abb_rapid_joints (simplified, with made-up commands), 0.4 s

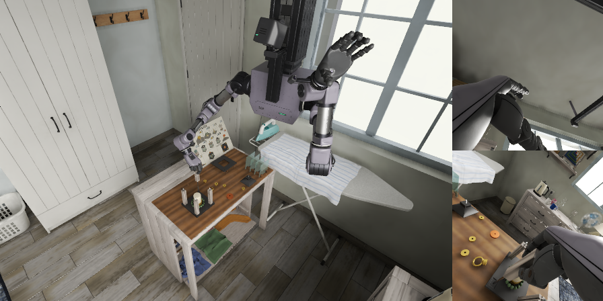R joints -18 45 103 81 -73 -83, 298 -380 242, 2 1 -100, 11 99 1, 16, tips 15 32 124, 22 64 125, 5 63 125, -12 43 56, -28 40 51. L joints 65 18 125 150 55 -150, 512 331 1127, 86 44 25, 36 -18 -91, 96, tips 15 12 123, 26 -105 124, 5 -106 125, -16 -106 122, -40 -102 103. Torso joints 760. Base. Camera 1195 435 1322, -67 -43 -61, -55 84 0
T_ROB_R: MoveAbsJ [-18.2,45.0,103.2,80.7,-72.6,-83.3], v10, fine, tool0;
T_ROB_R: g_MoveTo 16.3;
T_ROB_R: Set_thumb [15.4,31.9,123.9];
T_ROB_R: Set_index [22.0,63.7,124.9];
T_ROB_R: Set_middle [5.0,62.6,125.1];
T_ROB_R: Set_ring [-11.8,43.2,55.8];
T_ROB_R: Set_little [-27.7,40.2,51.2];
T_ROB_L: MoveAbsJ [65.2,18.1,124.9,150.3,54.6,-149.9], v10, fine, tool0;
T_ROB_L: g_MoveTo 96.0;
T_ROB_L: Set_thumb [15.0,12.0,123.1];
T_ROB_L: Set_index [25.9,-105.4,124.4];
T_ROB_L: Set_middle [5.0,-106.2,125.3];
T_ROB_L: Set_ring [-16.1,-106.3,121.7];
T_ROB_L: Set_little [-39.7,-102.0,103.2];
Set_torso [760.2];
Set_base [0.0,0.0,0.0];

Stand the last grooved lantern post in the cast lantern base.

T_ROB_R: MoveAbsJ [-15.0,39.0,96.1,76.7,-74.7,-88.6], v100, fine, tool0;
T_ROB_R: g_MoveTo 1.3;
T_ROB_R: Set_thumb [17.4,54.0,115.9];
T_ROB_R: Set_index [21.0,52.4,121.2];
T_ROB_R: Set_middle [5.0,48.8,119.1];
T_ROB_R: Set_ring [-11.7,43.3,55.8];
T_ROB_R: Set_little [-27.6,40.3,51.2];
Set_base [0.1,-0.2,0.0];
